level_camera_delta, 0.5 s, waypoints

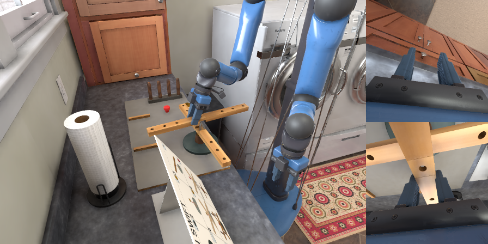R 17 531 794, -32 94 -12, 36 0 -93, 33. L 310 614 521, -2 100 -4, 50 -3 -86, 45. Base. Camera 683, -2 56 83, 100 4 0

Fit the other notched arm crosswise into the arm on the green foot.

R501515500500501500468 L500500500 B500500500
